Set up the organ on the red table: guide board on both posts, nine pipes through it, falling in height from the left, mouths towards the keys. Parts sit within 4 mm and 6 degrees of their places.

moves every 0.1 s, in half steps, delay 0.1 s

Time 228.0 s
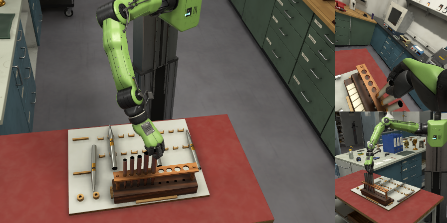C543 R505751467506600505564500423012t515535624i524563626m506561625r490538562e465658536

R500500500499496502500
R500500500499496502500
hold
hold
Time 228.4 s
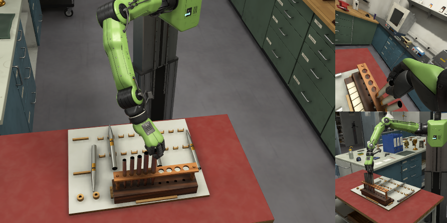C543 R505751467505600504566500425012t515535624i524563626m506561625r490538562e465658535

hold
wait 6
R492500502
R484502502501500498500
R482502503503500497500
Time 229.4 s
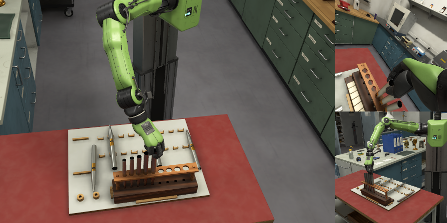C543 R504751468504600504567500426012t515535624i524563626m506561625r490538562e465658535

R488500501
R494500501502500500500
hold
R506500500
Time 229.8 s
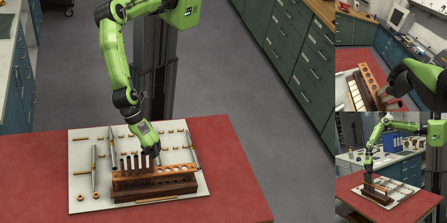C543 R501751468506600506567500426012t515535624i524562626m506561625r490538562e463659536

R508500500498500500500
R510500499
R510500499499498502500
R508500498
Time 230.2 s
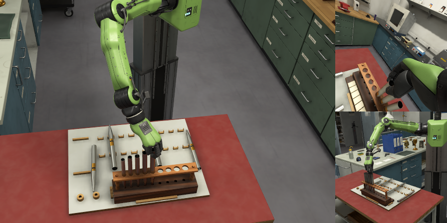C543 R503751468506600505567500426012t515535624i524563626m506561625r490538562e463658536

R506500499
hold
R502500501
hold
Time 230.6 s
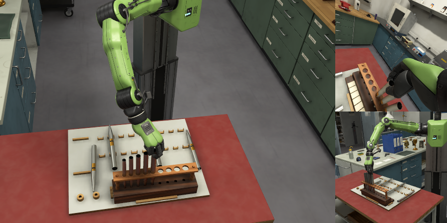C543 R504751468504600504567500426012t515535624i524563626m506561625r490538562e465658535

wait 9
Rt500505498i500498499m500498499
Rt500501500i500499500m500499500
Rt500499500i500501500m500501500
Rt500497500i500503500m500503500
R500496500t500496500i500504500m500504500
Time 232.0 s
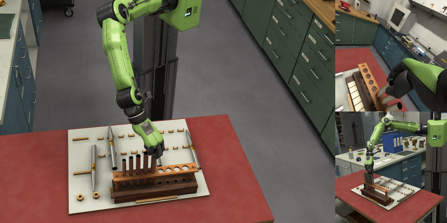C543 R504751468504600504567500426014t515534625i524563626m506561625r490538562e465658535

R500488500503500495500t500493500i500506500m500506500r500500501
R500476498506502492500i500502500m500504500r500501503
R498466499510502489500r500502503
R498458499511502487500r500502503
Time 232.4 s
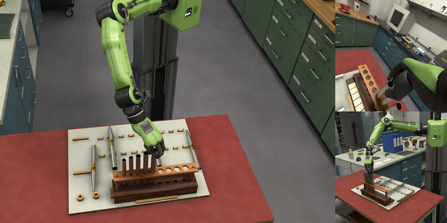C543 R504749468507600506567500426024t515528625i524568626m506566625r490538562e464658536

R498454499511502487500
R498452499513506484500
R498452500512508482500
R496458501511508485500
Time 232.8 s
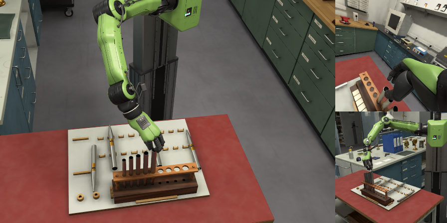C543 R504739467518597514565499424026t515526624i524568626m506568625r490540566e461657537

R496468501510506489500
R498482500505504495500
R500494502501502498500
hold
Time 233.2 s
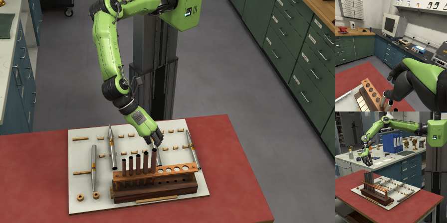C543 R504732467527594520562499421026t515526624i524568626m506568625r490540566e459656539

hold
R500502500
R500510500e500508500
R502526501e500524500
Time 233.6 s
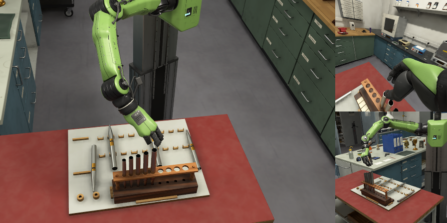C543 R504732467528594519561498421026t515526624i524568626m506568625r490540566e459656539

R502538501e500538500
R500538500e500540500
R500528498e500530500
hold
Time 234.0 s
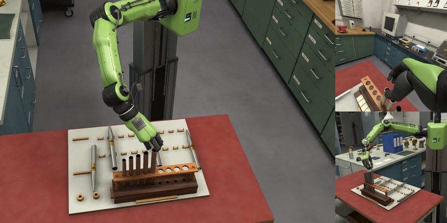C543 R504740467528594519561498421026t515526624i524568626m506568625r490540566e458663539

hold
hold
hold
hold
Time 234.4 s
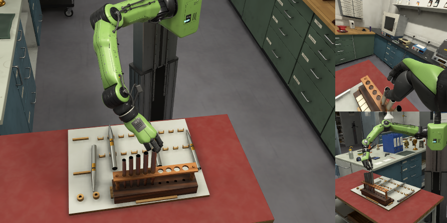C543 R504740467528594519561498421026t515526624i524568626m506568625r490540566e459664539

R500504500503508495500
R500506500508518490500
R498508500509524485500
R498508499510526483500
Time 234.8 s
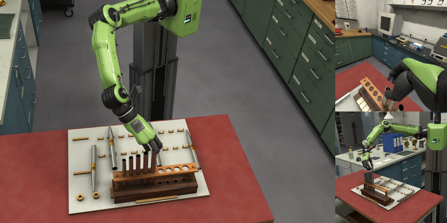C543 R504741467534592520554498416026t515526624i524568626m506568625r490540566e457665539

R498508500511526485500
R498508500509522487500
R498506500506516490500
R500508500504512493500
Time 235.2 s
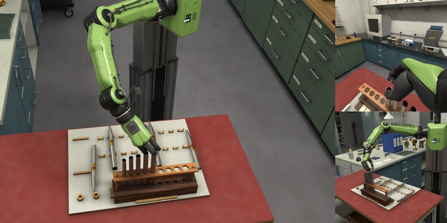C543 R504743467546587519539499408026t515526624i524568626m506568625r490540566e453668541

hold
R500502498501502498500
hold
hold
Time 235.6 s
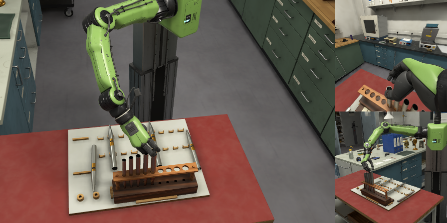C543 R504744467550585518535500406026t515526624i524568626m506568625r490540566e451670542

hold
hold
hold
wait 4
R503510503499500502500
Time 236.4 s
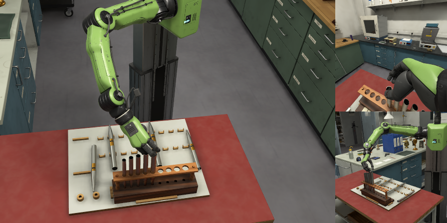C543 R504743467550585518535500406026t515526624i524568626m506568625r490540566e451670542

R504522507497500505500
R504526507498500509500
R503524503497500511500
R502518501496500509500
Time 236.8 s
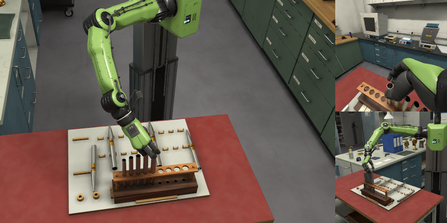C543 R504748468546587517535500406026t515526624i524568626m506568625r490540566e452670541

R500514502498500507500
R500508500
hold
hold
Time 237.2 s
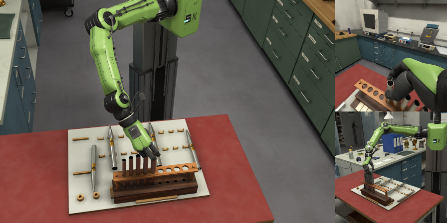C543 R504750468542589516535500406026t515526624i524568626m506568625r490540566e453669540

Rt500505500i500495500m500497500
Ri500494500m500496500
Rt500505500i500494500m500496501
Rt500505500i500494500m500496501
Rt500505500i500494500m500495500
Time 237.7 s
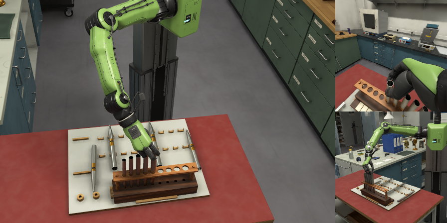C543 R504750468542589516535500406018t515530625i524563626m506565625r490540566e453669540

Rt500500499i500498500m500494500
Rt500503499i499497499m500498499
Rt501509497i499495498m500497498r500500499
Rt501511497r500500497
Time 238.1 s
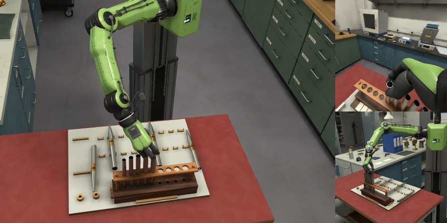C543 R504750468542589516535500406014t515530625i524559626m506560626r490540566e453669540

Rt501509498i499497499m500498499
Rr500500497
Ri499496499r500500497
hold
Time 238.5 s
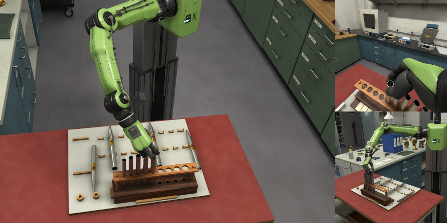C543 R504750468542589516535500406013t515532624i524559626m507561626r490540563e453669540

Rm500496498r500498500
Rr500499500
Rr500499500
Rm499497499r500499501
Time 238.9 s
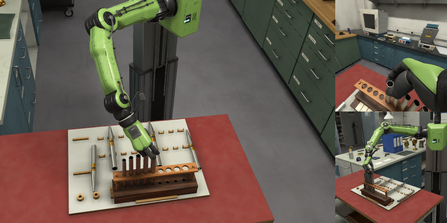C543 R504750468542589516535500406012t515532624i524559626m507561625r490539561e453669540

Rr500499501
hold
hold
hold
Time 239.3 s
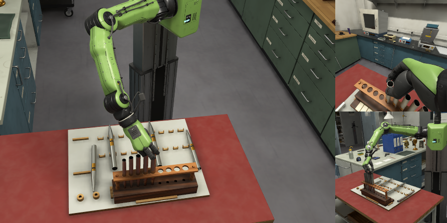C543 R504750468542589516535500406012t515533624i524559626m506561625r490538562e453669540

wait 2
R502498500499498502500
R502498500499494504500
R502496500498490507500
R504496499496488507500
R504496499494484510500
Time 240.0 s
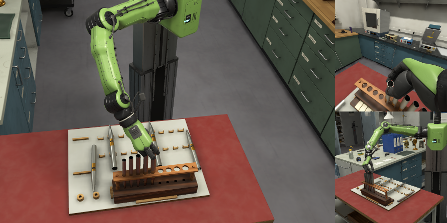C543 R504750468540590516537500407012t515533624i524559626m506561625r490538562e455669540

R502498501493482512500
R504498499493480512500
R504498499493480512500
R502498501493480512500
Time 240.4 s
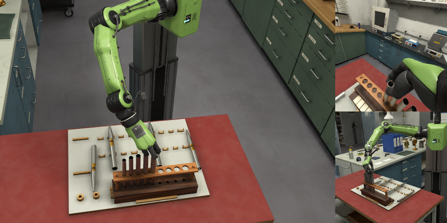C543 R504750468531594516548500412012t515533624i524559626m506561625r490538562e458667539

R502498501493480512500
R502498501491480513500
R502498501490480511500
R502498501490480511500
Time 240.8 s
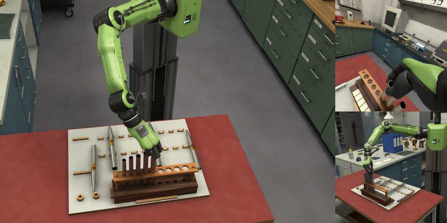C543 R504750467519597515562500422012t515533624i524559626m506561625r490538562e461666537

R502500501490480511500
R502500501490482511500
R502498501492484508500
R502498501493486506500
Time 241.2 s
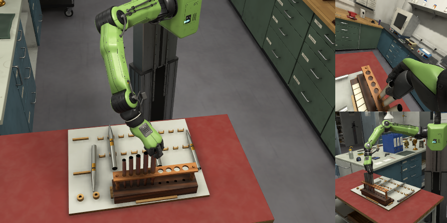C543 R504750467509599510573500432012t515533624i524559626m506561625r490538562e463665537

R500500502497490503500
R500498502498494500500
R500498500498496500500
hold
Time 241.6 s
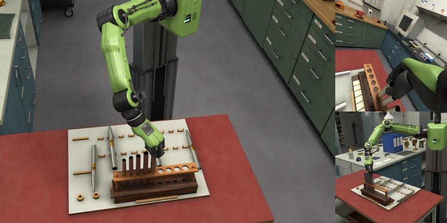C543 R504750468506600507578500437012t515533624i524559626m506561625r490538562e464664536

R502500500498498500500
hold
R502500500500498500500
hold
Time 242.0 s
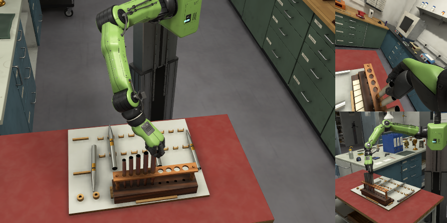C543 R505750468505600506579500438012t515533624i524559626m506561625r490538562e464664536

hold
hold
hold
hold
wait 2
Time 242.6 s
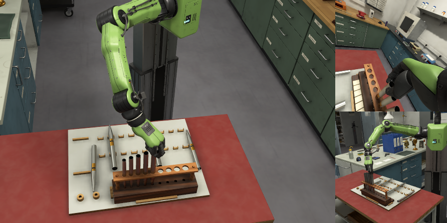C543 R505750468505600506579500439012t515533624i524559626m506561625r490538562e464664536

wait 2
R500500502499496502500
R499502502497494503500
R500502502495490503500
R500502502493488504500
R502500501495490503500
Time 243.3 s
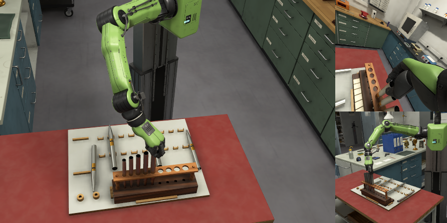C543 R504750468503600504582500442012t515533624i524559626m506561625r490538562e464664536

R500500502497494503500
R500500502497496503500
R500500502499496502500
hold
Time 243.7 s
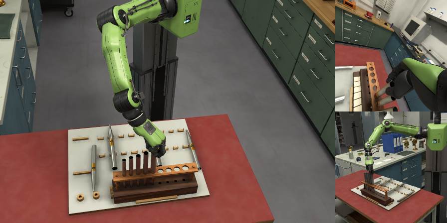C543 R504750468501600501585500447012t515533624i524559626m506561625r490538562e464664536

hold
hold
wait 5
R501502498498500500500t500504499i500498499m500498499
Rt500501500i500499500m500499500
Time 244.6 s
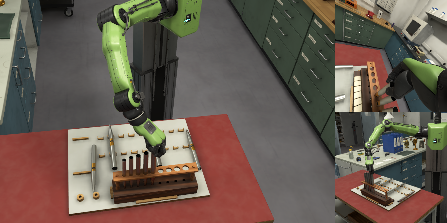C543 R504750468500600501585500448012t515533624i524559626m506561625r490538562e465663536

R501502498t500499500i500502500m500501500
Rt500497500i500503500m500503500
R501494498502500500500t500496500i500504500m500504500
R500484500503500497500t500494500i500509500m500507500r500500501
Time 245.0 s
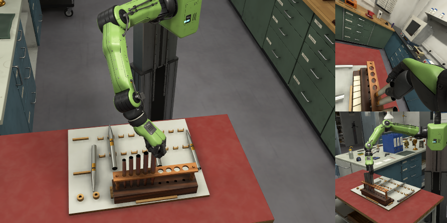C543 R505751468500600500585500448015t515531625i524560626m506563626r490538562e465664536

R500476500505500497500t500496500i500507500m500504500r500501502
R498470500507500496500r500502503
R500466500507500496500i500501500r500502503
R500468500507500496500
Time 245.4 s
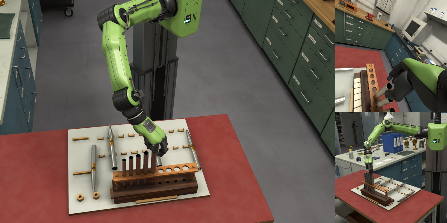C543 R505747467502600503585500448027t515526625i524568626m506568626r490539563e465663536

R500480500
hold
R500498502500500500500
Ri499499500
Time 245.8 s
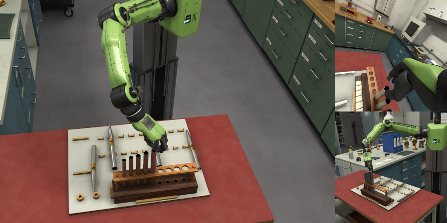C543 R505742467504600508586500448027t515526625i524568626m506568626r490540566e465662537

hold
R500492500e498490500
R500474500e498474500
R500458502e498460500
R501448504e498454500
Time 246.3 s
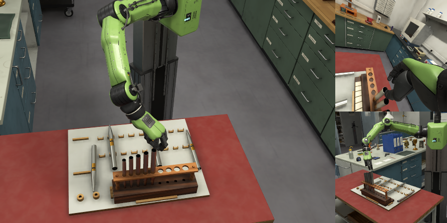C543 R505739467504600507586500448027t515526625i523567626m506568626r490540566e465660537

R500444502e498452500
R500446500e500454500
R500456502e500456500
R499470502e498462500
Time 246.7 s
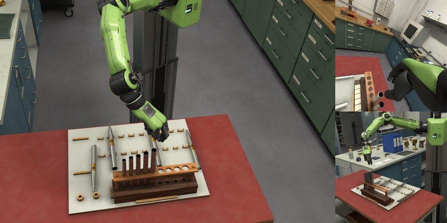C543 R505727467505600508586500449027t515526625i523567626m506568626r490540566e465649537

hold
hold
hold
hold
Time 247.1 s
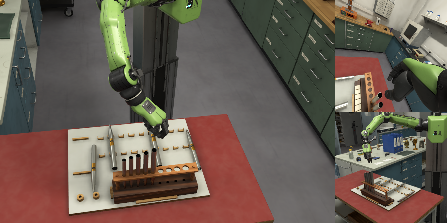C543 R504724468504600507586500448027t515526625i523567626m506568626r490540566e465644537

R502498500
R502500500500502500500m501499500
R500506500501510498500
R496514499504518493500m500499500
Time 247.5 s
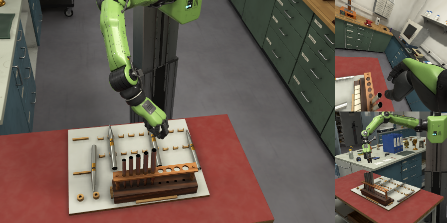C543 R505725467505600507585500447026t515526625i523567626m506568626r490540566e465644537

R493520496506526490500
R491524496506530490500
R491524496508532490500
R491522498507532488500
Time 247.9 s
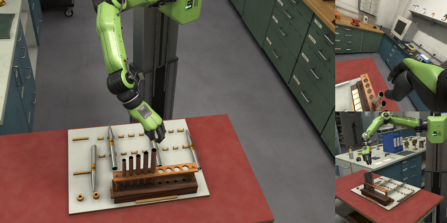C543 R503729467513599510573497432026t515526625i523567626m506567626r490540566e462647537

R492526500507532488500
R491524498507532488500
R491524498507532488500
R491524498507534488500
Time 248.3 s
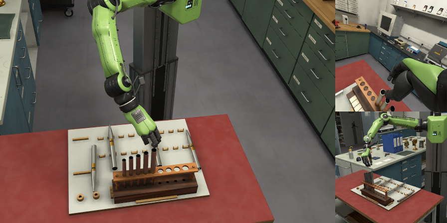C543 R502733467523597511557496418026t515526625i523567626m506567626r490540566e457650539

R491526498505532488500
R489526499505532488500
R489524499505532488500
R489522499507532486500
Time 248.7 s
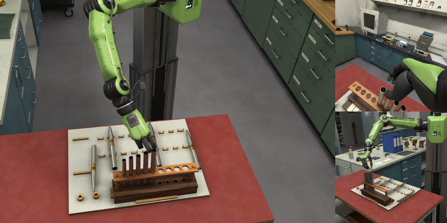C543 R500739466535593508532496405026t515526625i523567626m506567626r490540566e454653540

R490520501507532486500
R490518501505530486500
R490516502504526491500
R492516502504520493500
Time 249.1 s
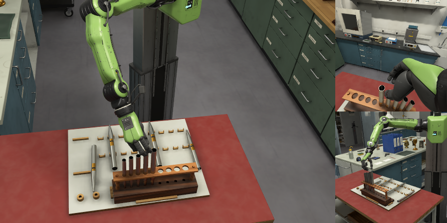C543 R498743466545589502510498400026t515526625i523567626m506567626r490540566e450657542

R494514501503514497500
R498512500502510500500
R500508502
R500504502500502500500
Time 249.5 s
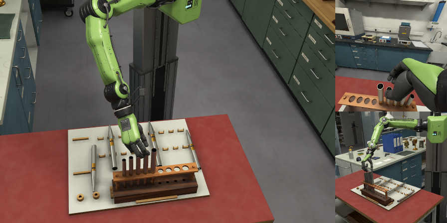C543 R497746466547588500499500400026t515526625i523567626m506567626r490540566e450658542

hold
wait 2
R502500500
hold
hold
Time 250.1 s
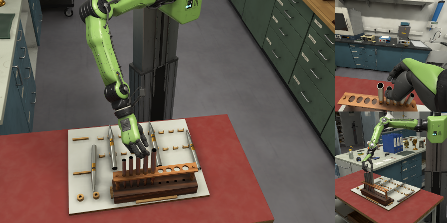C543 R497746466547588499499500400026t515526625i523567626m506567626r490540566e450658542

hold
hold
R500506500501500504500
R502510500500500506500
R502514500500500508500
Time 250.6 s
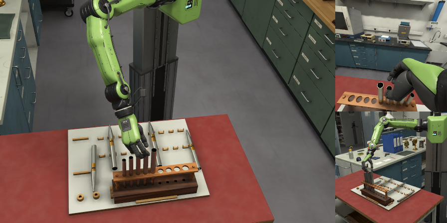C543 R497747466546589500499500400026t515526625i523567626m506567626r490540566e451658541

R502514501501500510500
R502514501501500512500
R504514501499500511500
R502516500499500511500
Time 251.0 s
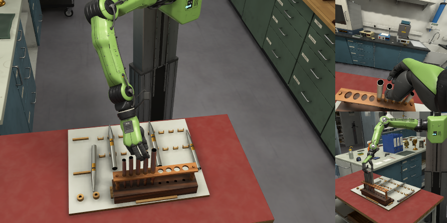C543 R497750466539592500499500400026t515526625i523567626m506567626r490540566e455656539

R502516500501500510500
R502512500
R502508500499500504500
hold
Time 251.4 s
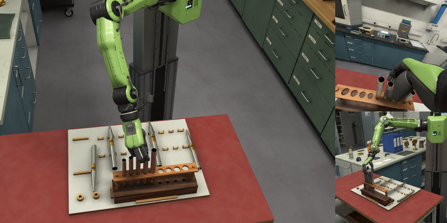C543 R497753466534594500499500400026t515526625i523567626m506567626r490540566e459655536

hold
hold
Rt500506500i500494500m500494500
hold
Rt500505500i500493500m500494500
